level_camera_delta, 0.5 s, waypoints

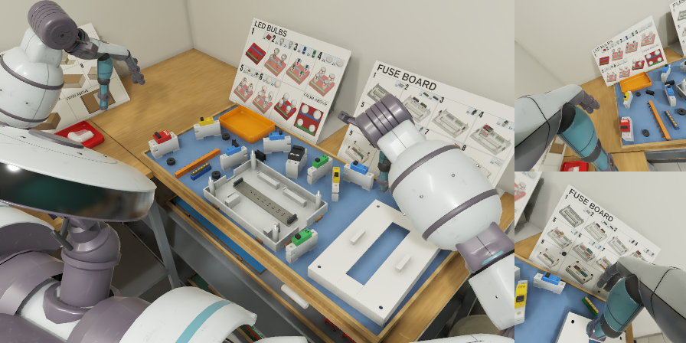R 294 679 760, 2 100 2, 78 -3 62, 75, tips 22 9 153, 34 103 155, 9 106 154. L -400 562 1021, 0 100 0, -46 0 -89, 119, tips 21 13 152, 30 -130 154, 6 -130 154. Camera 824, -4 65 76, 100 6 0

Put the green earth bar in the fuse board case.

R534557509501536495463t500519500i500482500m500479500 L500500500
